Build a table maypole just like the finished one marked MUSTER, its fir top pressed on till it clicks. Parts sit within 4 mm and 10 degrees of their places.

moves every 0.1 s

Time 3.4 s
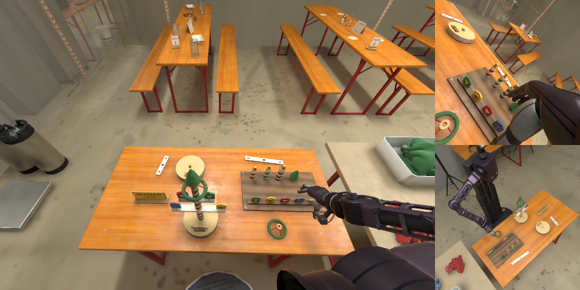C550 R583663317500600500477500597081t513490603i518589604m503590605r489590602l476588586e611567260 E487550

R499500500
hold
Ri501500500r500491501l500498501
Rm501500500r500464495l502480506
Ri502500500m502500500r502446473l505455497
Rr502457456l506448473
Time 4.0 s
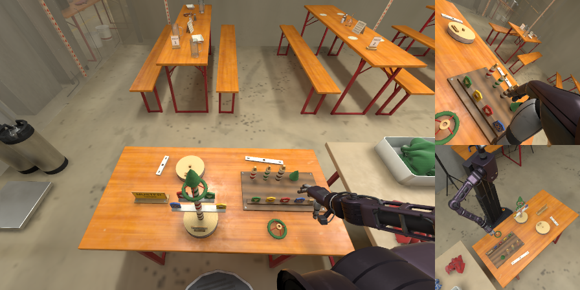C550 R583664317500600500477500597081t513490603i519589604m504590605r489553596l478566591e611567260 E487550

Rr502480463l503468461
Rl502489471
Rl500500486
R499499500t500501500i500499500m500499500r500500495l501500495
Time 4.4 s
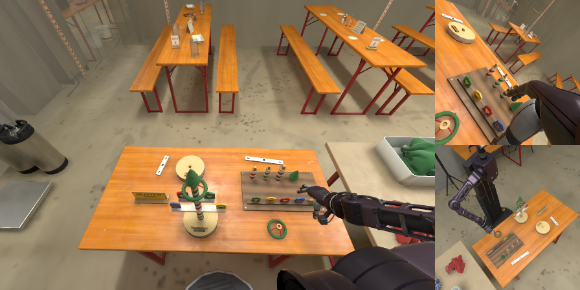C550 R583664317500600500477500597081t513489603i520589604m505590605r491533559l482532554e611567260 E487550

R503496508500501500500t500512501i500485501m500488500
R508491520500502500500
R514486533500504500500t500514501i500487500m500488500
R519482541500505499500t500513500i500489500m500488500
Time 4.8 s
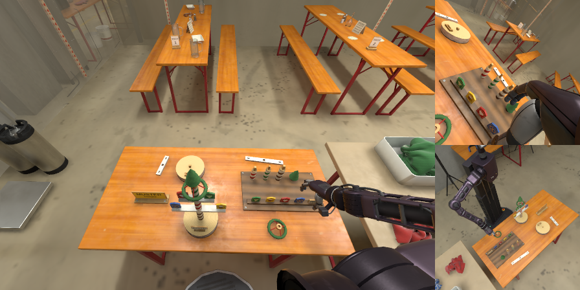C550 R586661323500600500480500598062t513502604i520574605m505578605r491533555l482532550e610565263 E487550

R522480546500506499500t500513500i500488500m500488500
R522481546500506499500t500513500i500488500m500488500
R518487541501505500500t500511500i500490500m500488500
R512497531501504500500t500509500i500495500m500495500
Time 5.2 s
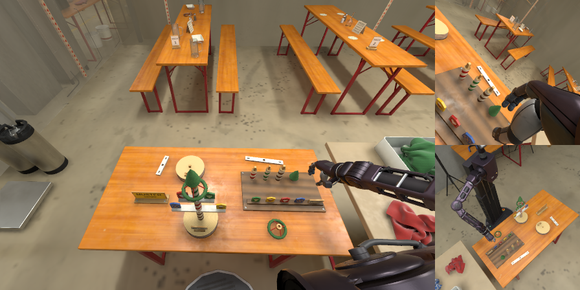C550 R594654340500600500487500599032t513517605i520560605m505563605r491533555l482532550e609566268 E487550

R507502518t500503500i500497500m500495500
R502502508500501500500t500499500m500499500
Rt501509497i499494498m500493498r500501499l500500499
Rt500502500i500499500m500499500r500501500
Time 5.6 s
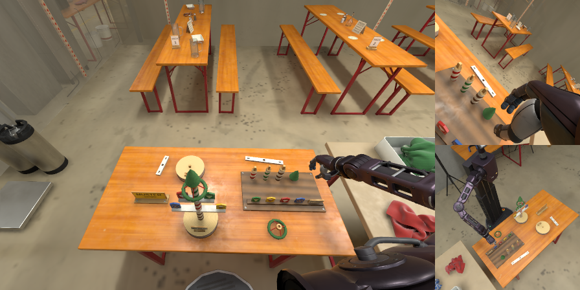C550 R596655345500600500489500599023t513521604i520556605m505558605r491534555l482532550e607570270 E487550

Rt501511497i500495499m500495498r500500499
Rt501516495i499492498m500493497r500500498l500500498
Rt499497501i500502501m500501501r500500501l500500501
R498499499r500500501l500500501
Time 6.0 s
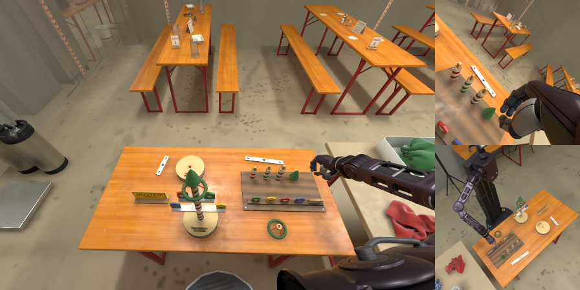C550 R596655345500600500489500599004t514534601i519550604m505552603r492534554l482533549e607570270 E487550

R497499498m500505502
hold
hold
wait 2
R498501500
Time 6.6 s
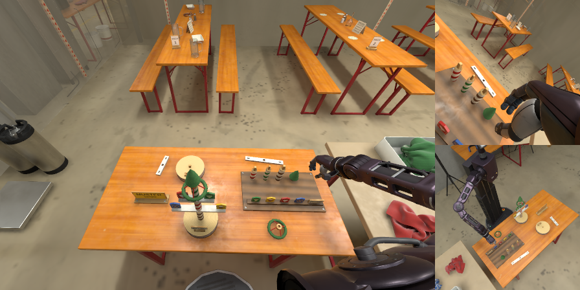C550 R596655345500600500489500599021t512523605i520556606m505557605r492534555l482532550e607570270 E487550

R498505500e500507500
R498511499e500513500
R499518499e500519500
R499523499e499523500
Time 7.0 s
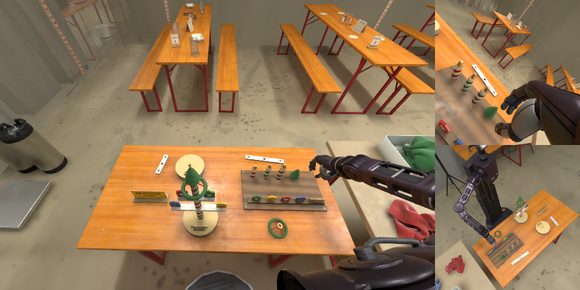C550 R596655345500600500489500599021t512523605i520556606m505557605r492534555l482532550e607570270 E487550

R499526499e499526501
R499525499e499525501
R498524499e499524501
R498519500e500521500
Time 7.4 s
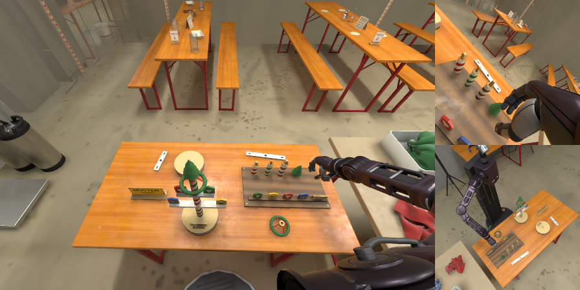C550 R596657345500600500489500599021t512523605i520556606m505557605r492534555l482532550e607572270 E487550

R498519500e500521500
R499521499e500522500
R498522499e500522500
R498522499e500522500
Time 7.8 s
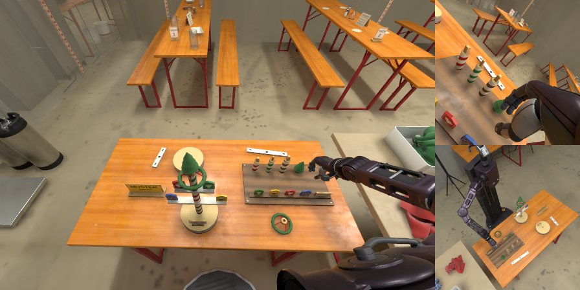C550 R596657345500600500489500599021t512523605i520556606m505557605r492534555l482532550e607572270 E487550

R498520499e500521500
R499519499e500520500
R499519500e500521500
R499521500e500522500
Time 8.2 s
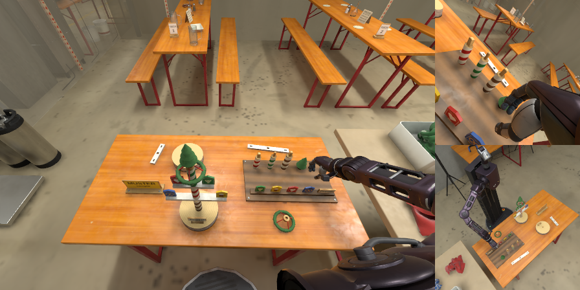C550 R596657345500600500489500599021t512523605i520556606m505557605r492534555l482532550e607571270 E487550

R499522499e500523500
R499521499e500522500
R498520499e500521500
R498520499e500521500
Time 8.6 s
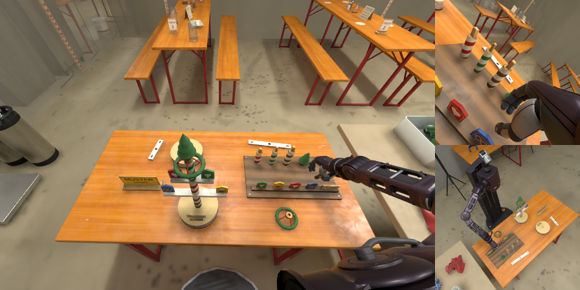C550 R596657345500600500489500599021t512523605i520556606m505557605r492534555l482532550e607571270 E487550

R498518499e501519500
R499513499e502515500
R499507500
hold
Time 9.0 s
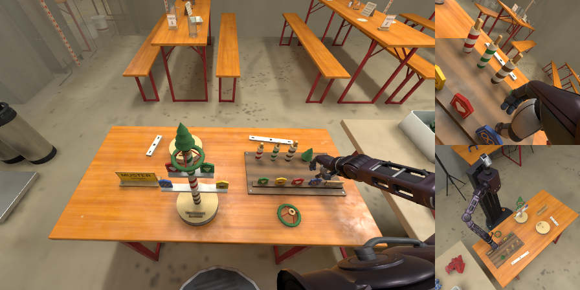C550 R596654345500600500489500599021t512523605i520556606m505557605r492534555l482532550e608569270 E487550

hold
hold
R499500499
hold
R501497498500501500500
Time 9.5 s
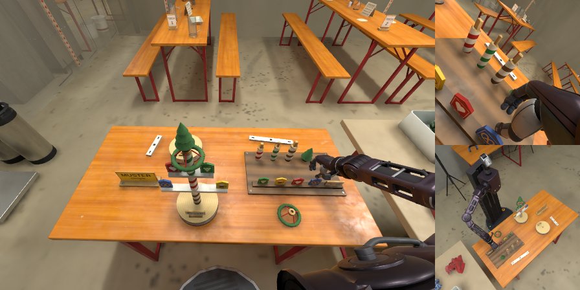C550 R596655345500600500489500599021t512523605i520556606m505557605r492534555l482532550e608570270 E487550

R509490496500502500500
R519485494500504500500
R531485491500506500500
R539491488500507500500
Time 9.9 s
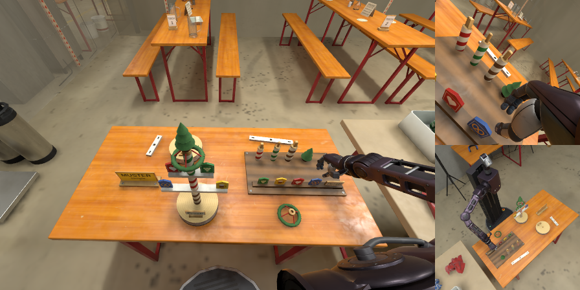C550 R603650343500600500494500600021t512523605i520556606m505557605r492534555l482532550e609564269 E487550

R543498487500507499500
R537504489500506499500
R523512493
R509516497500502500500
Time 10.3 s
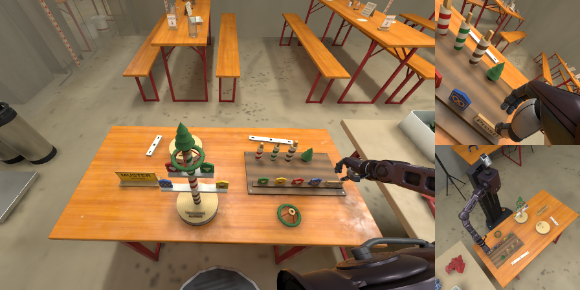C550 R618651339500600500502500600021t512522605i520556606m505557605r492534555l482532550e610562268 E487550

R501512499
hold
R498500500
hold
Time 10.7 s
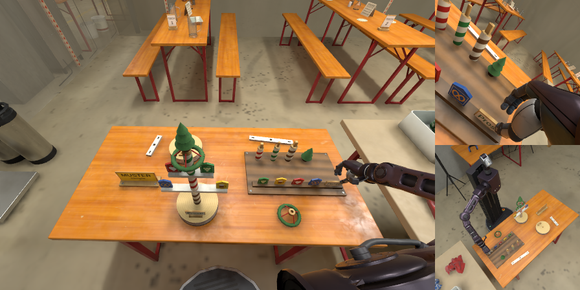C550 R618655339500600500503500600021t512522605i520556606m505557605r492534555l482532550e609565268 E487550

hold
R498508500
R497521501
R497527500
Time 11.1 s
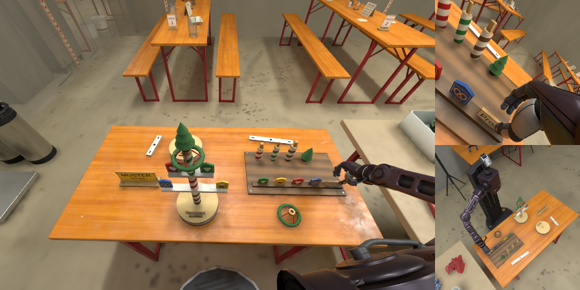C550 R618658339500600500503500600021t512522605i520556606m505557605r492534555l482532550e608569268 E487550

R498523500
R499513500
hold
hold
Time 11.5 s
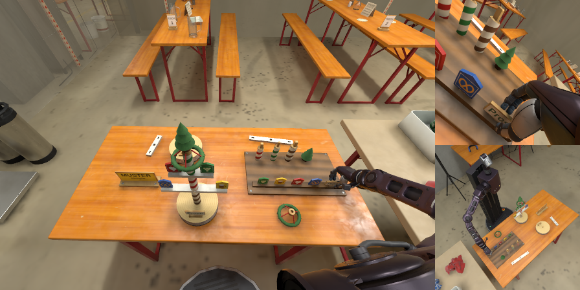C550 R618665339500600500503500600021t512522605i520556606m505557605r492534555l482532550e606576268 E487550

R499499500t500504500i500496500m500498500
Rt500506500i500493500m500495500
hold
Rt500505500i500493499m500495500
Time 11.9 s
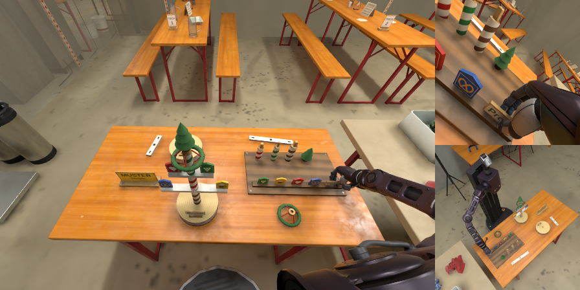C550 R618665339500600500503500600012t512527605i520551606m505553605r492534555l482532550e606576268 E487550

Rt500505500i500493499m500495500
Rt500505500i500494500m500495500
Rt500505500i500495500m500495500
Rt500500499i500500499m500495500
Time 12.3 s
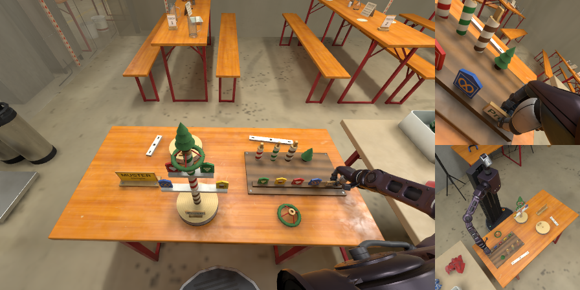C550 R618665339500600500503500600004t512530605i520546606m505547605r492534555l482532550e606576268 E487550

Rm500497500
Rt501509497i499495498m500498498
Rt502516495i498492498m500497497r500500498l501500498
Rt502520494i498490498m499495497
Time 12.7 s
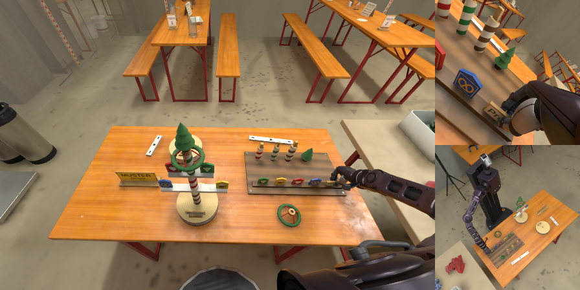C550 R618665339500600500503500600002t512531604i520545606m505547605r492534555l482532550e606576268 E487550

Rt502517494i498490497m499493497r500500497
Rl501500498
Ri497489496m500493496r500500498
Rr500500498l500500498
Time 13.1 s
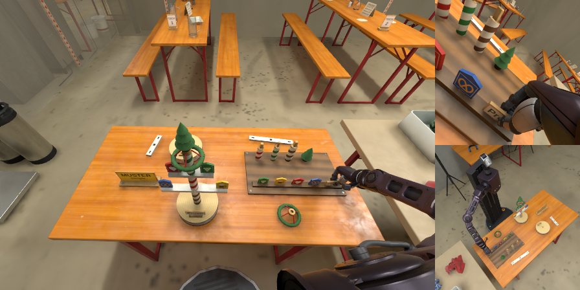C550 R618665339500600500503500600001t512532605i521545606m505546605r492534552l483533547e606576268 E487550

hold
Rr500500498l500500498
R498499499
R498496499m499494497r500500498l500501498
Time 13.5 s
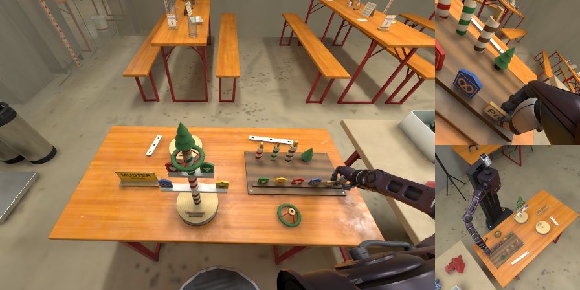C550 R618665339500600500503500600001t512532605i521545606m505546605r492533550l482533545e606576268 E487550

R499492499
R499485500
R499483500r500501499l500501499
R498488500
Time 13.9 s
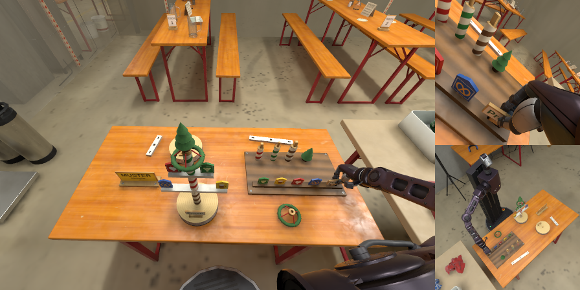C550 R618660339500600500503500600001t512532605i521544606m505547605r492534548l482534544e608571268 E487550

R498495500
hold
R498499500r500501499l500501499
hold
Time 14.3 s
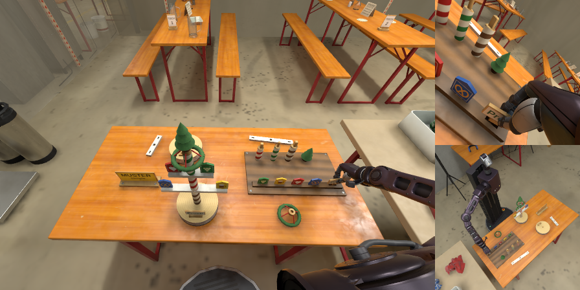C550 R618659339500600500503500600001t512532605i521544606m505547605r492535548l482535543e608570268 E487550

hold
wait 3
R498499501
hold
hold
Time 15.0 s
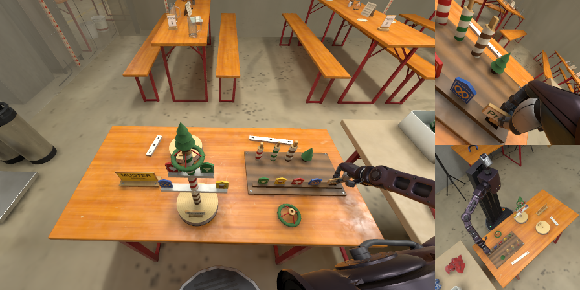C550 R618659339500600500503500600001t512532605i521544606m505547605r492535547l482535542e608570268 E487550

hold
R491490512500502500500
R484480524500504500500
R477469535501507500500
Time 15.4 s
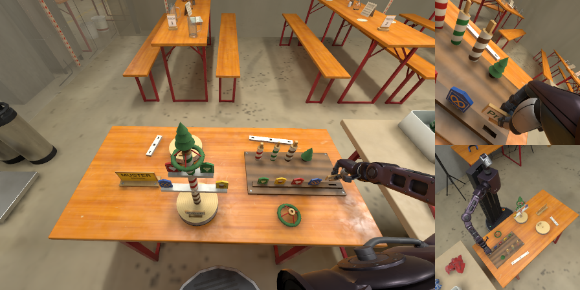C550 R615656344500600500505500600001t512532605i521544606m505547605r492535547l482535542e608569270 E487550

R473467537501508500500
R470464538501509500500
R468463537501509500500
R465462533502508500500
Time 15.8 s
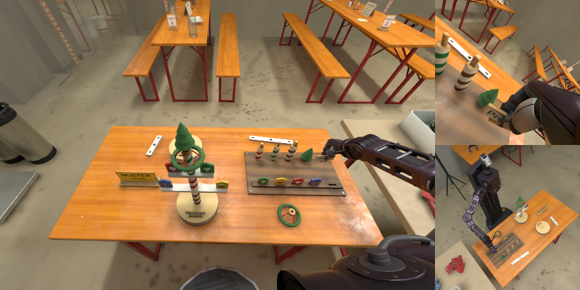C550 R605643358500600501516499599001t512532605i521544606m505547605r492535547l482535542e606569275 E487550

R462462530502508500500
R459463524501508500500
R455463520501508500500t504516494i497489495m500493496r499501500
R453465515501508500500
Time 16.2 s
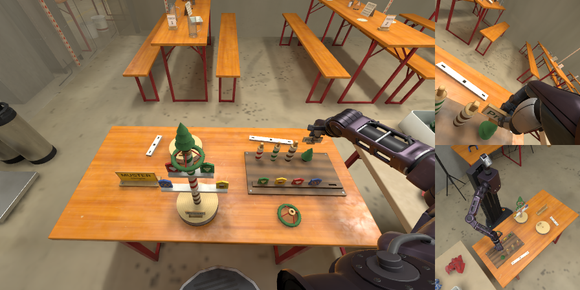C550 R590628369500600503527497596001t512532605i521544606m505547605r492535547l482535542e602571281 E487550

R453467511501508500500e486504521
R459478508501507500500
R469490506501505500500
R482499503
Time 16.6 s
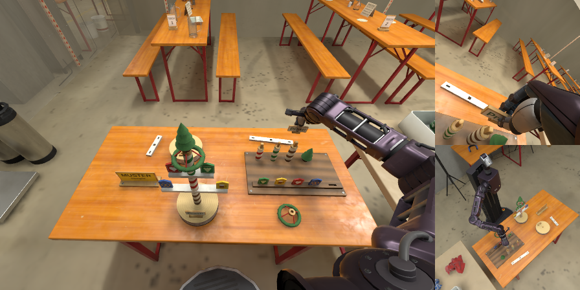C550 R574619373500600504536496593001t512531605i522543605m506547605r491536547l482535542e597574288 E487550

hold
hold
hold
Rt505517494
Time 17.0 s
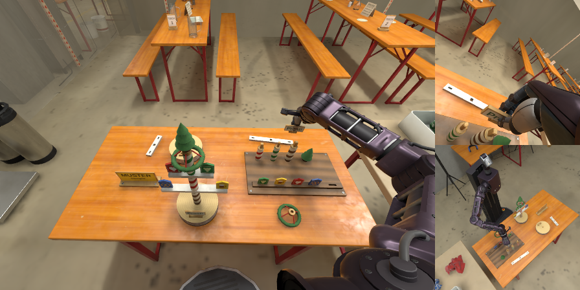C550 R573620373500600504536496593001t512531605i522543605m506547605r491536547l482535542e596575289 E487550

hold
R500500498
hold
R500500498
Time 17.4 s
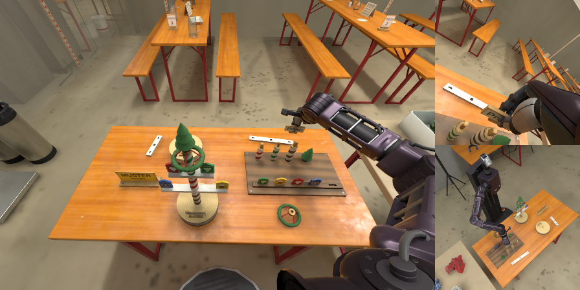C550 R573620373500600504536496593001t512531605i522543605m506547605r491536547l482535542e597575288 E487550

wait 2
R499499499499501500500
B500499503
R499499500500500500500 B500496512
Rt506518494i495490496 B500493526
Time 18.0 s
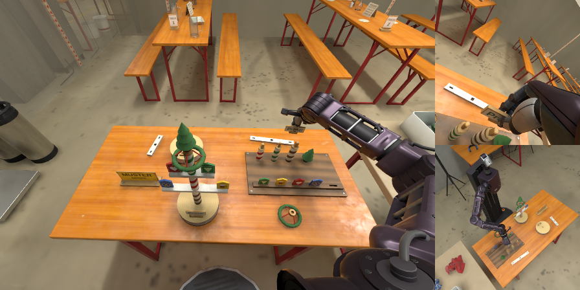C550 R573620373500600504537497593001t512531605i522543605m506547605r491536547l482535542e597575289 E487550

B500489540
B501485552
B501482563
B501480569
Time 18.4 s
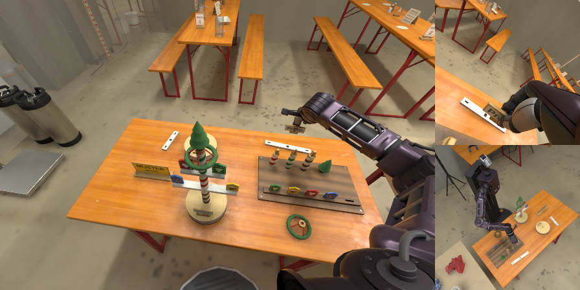C550 R573620373500600504537496593001t513532605i519545606m505546604r491536547l482535542e597575289 E487550

B501478575
R499499499 B501477577
Rt504517493i499488495m499494498 B502478578
B502479575
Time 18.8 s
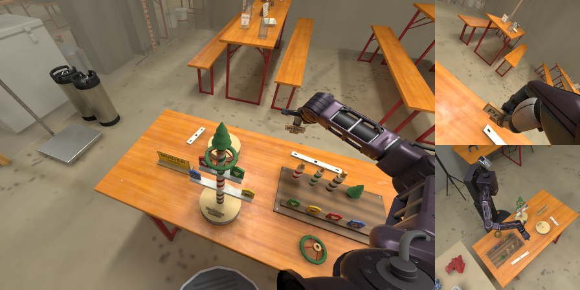C550 R573620373500600504537496593001t513532605i519545606m505546605r491536547l482535542e596575289 E487550

B501481569
B501482561
B501485551
B500489538
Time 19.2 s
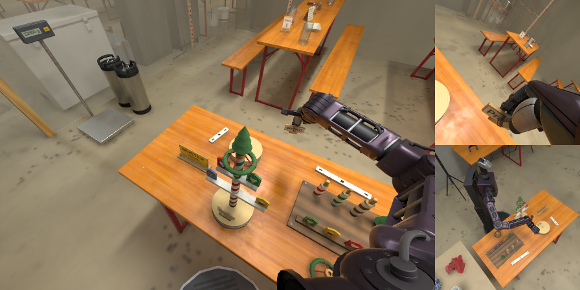C550 R573620373500600504537496593001t513532605i521544606m505546605r491536547l482535542e596575289 E487550

B500494524
hold
hold
Rt503517493
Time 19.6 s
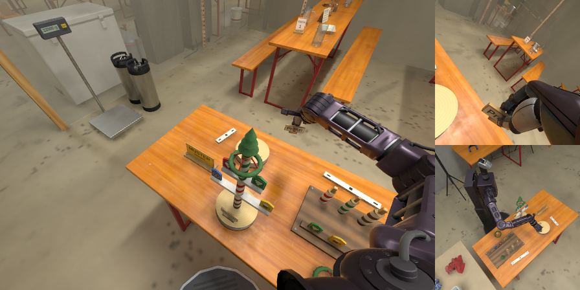C550 R573620373500600504537496593001t513532605i521544606m505546605r491536547l482535542e597575289 E487550

hold
hold
hold
hold
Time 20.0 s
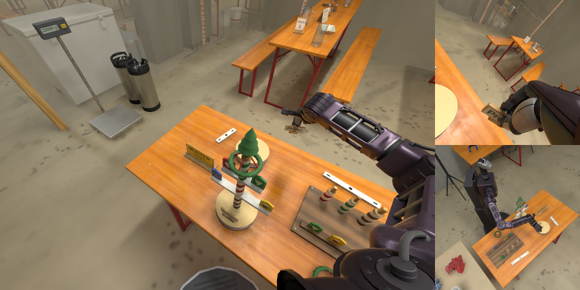C550 R573620373500600504537496593001t513531605i521544606m505546605r491536547l482535542e596575289 E487550

R487507499500503500500
R475515499501505500500
R462524499501508500500
R458527499501509500500
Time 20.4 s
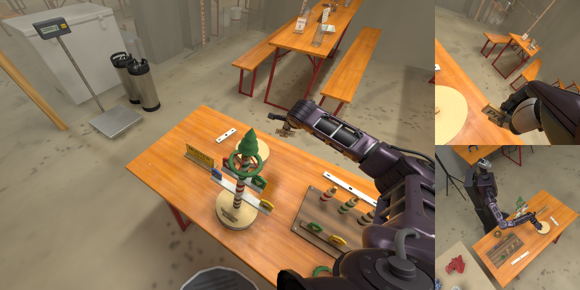C550 R563626373500600505544496590001t513531605i521544606m505546605r491536547l482535542e592579292 E487550

R455529498501510500500
R454529498502510500500
R454529498502511500500e468513520
R454530498501511501500e468498526
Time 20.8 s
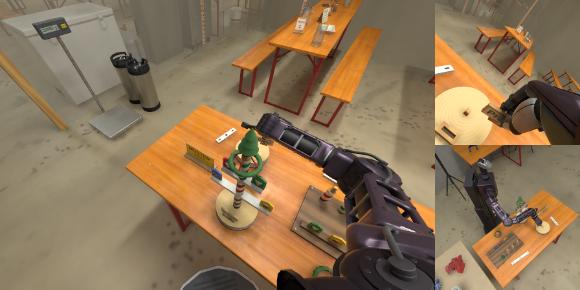C550 R546638372501600507556494583001t513531605i521544606m505546605r491536547l482535542e580589298 E487550

R458531499501510500500e467492528
R464531499501509500500e466498522
R476530499501507500500e472505512
R488525499e482508504
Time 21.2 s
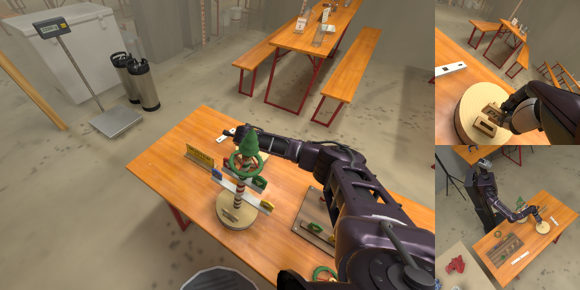C550 R534650372501600508565493576001t513532605i521544606m505546605r491536547l482535542e568588307 E487550

R497515498
R499505498
Rt503517494i496489495m500493496
hold
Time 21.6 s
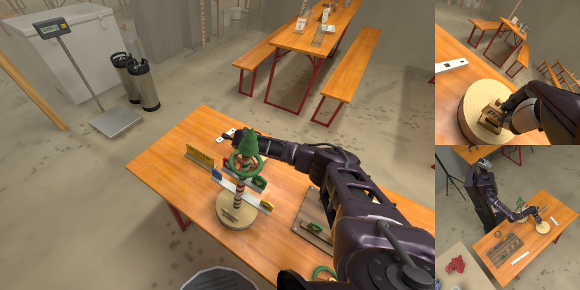C550 R533653372501600508565494576001t512531605i520544606m505546605r491536547l482535542e566589307 E487550

hold
R499501500500501500500
R499503501499503499500
R499504502498504498500
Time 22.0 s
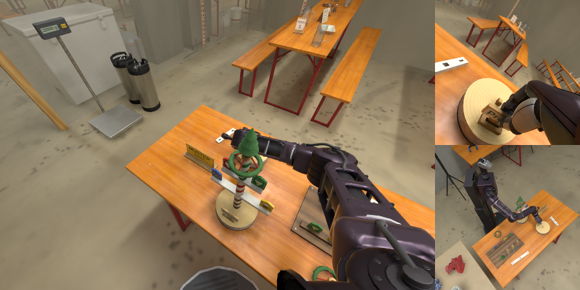C550 R533654373502600507567494574001t512531605i520544606m505546605r491536547l482535542e564590307 E487550

R499504502
R499504501i498490496m500494497
R499504499
R499504499
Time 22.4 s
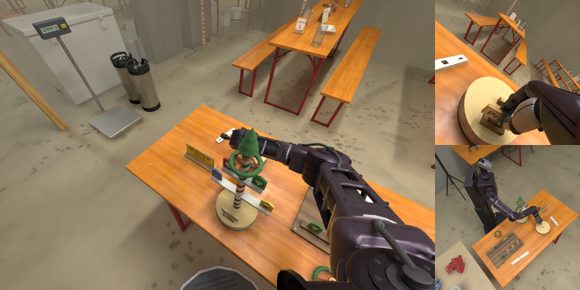C550 R533656373503600506568494573001t512531605i521543606m506546605r491536547l482535542e562591308 E487550

R499505499
R499507499
R500499499
hold
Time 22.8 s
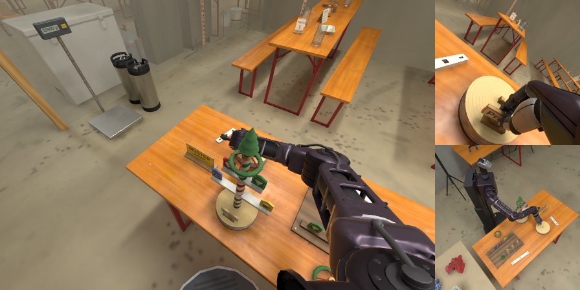C550 R533656373503600506568494573001t512531605i521543606m506546605r491536547l482535542e562591307 E487550

hold
R499499499
R499499499
hold
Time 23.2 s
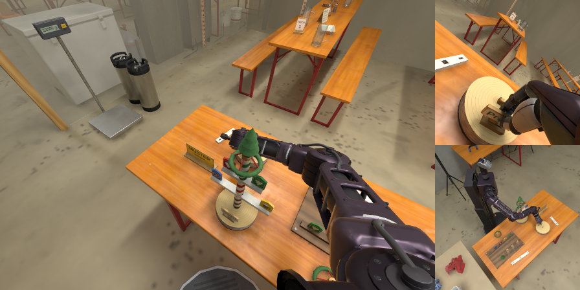C550 R533656373503600506568494573001t512531605i521543606m506546605r491536547l482535542e562591307 E487550

hold
R500497499
R500496499
R500497499500502501500
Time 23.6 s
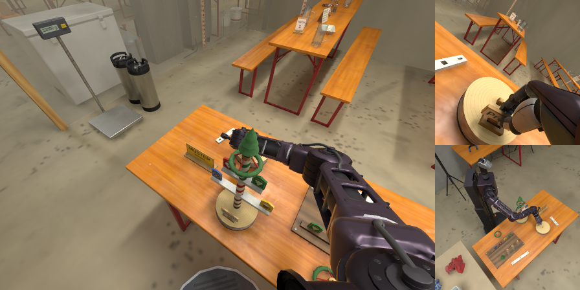C550 R533655373503600506568494573001t512531605i521543606m506546605r491536547l482535542e562591307 E487550

R499498499500503501500t505518494
R499499498500504501500
R500500499500503501500
R500502499
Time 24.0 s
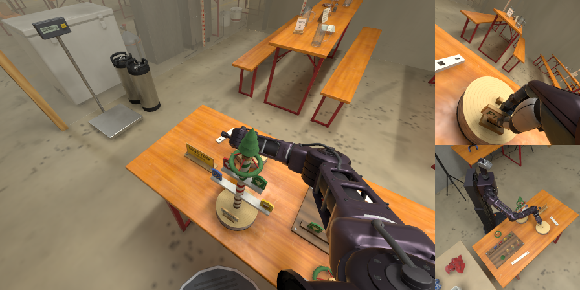C550 R534655373501600505571495570001t513531605i521543606m506546605r491536547l482535542e562591307 E487550

R500503499
R499504499
R499505499
R499499499
